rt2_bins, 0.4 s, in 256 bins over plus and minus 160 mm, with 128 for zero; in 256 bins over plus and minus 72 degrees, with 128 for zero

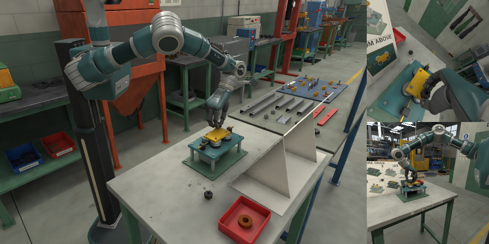R 542 -58 141, -1 0 -100, -53 -85 0, 26, tips 16 25 125, 24 65 126, 6 66 125, -10 43 56, -22 42 51. Base. Camera 584 -860 566, -20 86 -46, 98 21 -3

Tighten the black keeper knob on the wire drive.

0 128 128 128 129 127 212 157 127 125 128 128 134 128 128 132 128 128 126 134 128 127 133 128 128 128
